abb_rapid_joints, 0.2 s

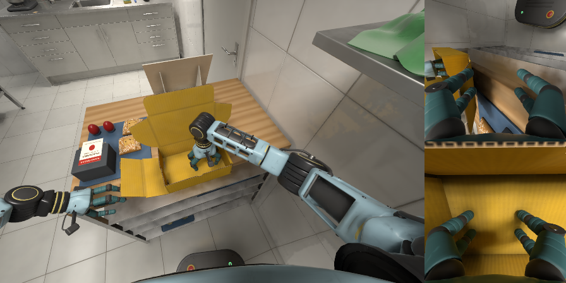R joints 49 8 -64 74 46 -93 -49, 482 -13 915, 0 0 -100, -23 97 0, 69, tips 18 -43 129, 19 43 129, -19 43 130, -19 -43 129. L joints 33 91 -76 107 144 -40 -107, 347 305 935, 18 -71 -69, -17 67 -73, 70, tips 19 43 130, 19 -43 129, -19 -42 130, -19 43 129. Torso joints 817. Base. Head -6 52. Camera 126 -5 1511, 61 -7 -79, -11 -99 0
T_ROB_R: MoveAbsJ [49.4,8.5,-63.6,73.9,46.4,-93.3,-49.0], vmax, fine, tool0;
T_ROB_R: g_MoveTo 69.0;
T_ROB_R: Set_thumb [18.5,-42.5,129.5];
T_ROB_R: Set_index [18.6,42.7,129.2];
T_ROB_R: Set_middle [-18.6,42.9,129.6];
T_ROB_R: Set_ring [-18.6,-43.0,129.2];
T_ROB_L: MoveAbsJ [33.4,91.5,-76.3,106.7,144.1,-40.3,-106.6], vmax, fine, tool0;
T_ROB_L: g_MoveTo 69.8;
T_ROB_L: Set_thumb [18.7,42.9,129.8];
T_ROB_L: Set_index [18.6,-43.1,129.3];
T_ROB_L: Set_middle [-18.6,-41.7,129.5];
T_ROB_L: Set_ring [-18.6,43.3,129.4];
Set_torso [817.4];
Set_base [0.0,0.0,0.0];
Set_head [-6.1,52.0];

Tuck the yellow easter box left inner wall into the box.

T_ROB_R: MoveAbsJ [49.2,8.5,-63.6,73.5,46.4,-92.8,-49.3], vmax, fine, tool0;
T_ROB_R: g_MoveTo 69.1;
T_ROB_R: Set_thumb [18.5,-43.4,129.5];
T_ROB_R: Set_index [18.6,42.3,129.3];
T_ROB_R: Set_middle [-18.6,42.9,128.7];
T_ROB_R: Set_ring [-18.6,-43.5,129.5];
T_ROB_L: MoveAbsJ [36.2,90.6,-72.4,108.7,135.8,-42.0,-94.6], vmax, fine, tool0;
T_ROB_L: g_MoveTo 70.0;
T_ROB_L: Set_index [18.6,-43.2,129.3];
T_ROB_L: Set_middle [-18.6,-43.5,130.4];
T_ROB_L: Set_ring [-18.6,43.2,129.3];
